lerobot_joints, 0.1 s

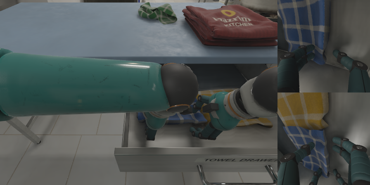R joints 61 54 -97 104 33 -42 -86, 421 -178 687, 36 18 -91, -93 6 -36, 44, tips 0 -31 146, 12 30 147, -12 30 147. L joints 57 10 -77 77 29 -81 81, 424 -31 686, 36 9 -93, -93 6 -36, 45, tips 0 32 145, 12 -30 146, -12 -30 147. Torso joints 488. Base. Head 0 46. Camera 189 0 1047, 70 0 -72, 0 -100 0
{"right_j1.pos": 61.1, "right_j2.pos": 53.6, "right_j3.pos": -96.5, "right_j4.pos": 103.7, "right_j5.pos": 32.7, "right_j6.pos": -42.2, "right_j7.pos": -85.8, "right_grip.pos": 35, "right_thumb_x.pos": 0.0, "right_thumb_y.pos": -31.3, "right_thumb_z.pos": 145.7, "right_index_x.pos": 11.5, "right_index_y.pos": 29.7, "right_index_z.pos": 146.8, "right_middle_x.pos": -11.5, "right_middle_y.pos": 29.6, "right_middle_z.pos": 146.7, "left_j1.pos": 56.5, "left_j2.pos": 10.4, "left_j3.pos": -77.5, "left_j4.pos": 77.5, "left_j5.pos": 28.8, "left_j6.pos": -81.1, "left_j7.pos": 80.9, "left_grip.pos": 35, "left_thumb_x.pos": 0.0, "left_thumb_y.pos": 31.5, "left_thumb_z.pos": 145.4, "left_index_x.pos": 11.5, "left_index_y.pos": -30.0, "left_index_z.pos": 146.4, "left_middle_x.pos": -11.5, "left_middle_y.pos": -30.2, "left_middle_z.pos": 146.8, "t1.pos": 488.4, "forward.pos": 0.0, "left.pos": 0.0, "turn_left.pos": 0.0, "pan.pos": -0.1, "tilt.pos": 45.8}

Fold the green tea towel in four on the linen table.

{"right_j1.pos": 63.6, "right_j2.pos": 53.5, "right_j3.pos": -98.3, "right_j4.pos": 103.1, "right_j5.pos": 39.0, "right_j6.pos": -41.2, "right_j7.pos": -89.0, "right_grip.pos": 41, "right_thumb_x.pos": 0.0, "right_thumb_y.pos": -35.5, "right_thumb_z.pos": 145.7, "right_index_x.pos": 11.5, "right_index_y.pos": 34.0, "right_index_z.pos": 146.8, "right_middle_x.pos": -11.5, "right_middle_y.pos": 33.8, "right_middle_z.pos": 146.7, "left_j1.pos": 56.8, "left_j2.pos": 10.1, "left_j3.pos": -76.0, "left_j4.pos": 76.6, "left_j5.pos": 31.9, "left_j6.pos": -81.9, "left_j7.pos": 79.2, "left_grip.pos": 41, "left_thumb_x.pos": 0.0, "left_thumb_y.pos": 34.9, "left_thumb_z.pos": 145.4, "left_index_x.pos": 11.5, "left_index_y.pos": -34.3, "left_index_z.pos": 146.4, "left_middle_x.pos": -11.5, "left_middle_y.pos": -34.1, "left_middle_z.pos": 146.8, "t1.pos": 488.4, "forward.pos": 0.0, "left.pos": 0.0, "turn_left.pos": 0.0, "pan.pos": -0.1, "tilt.pos": 45.6}
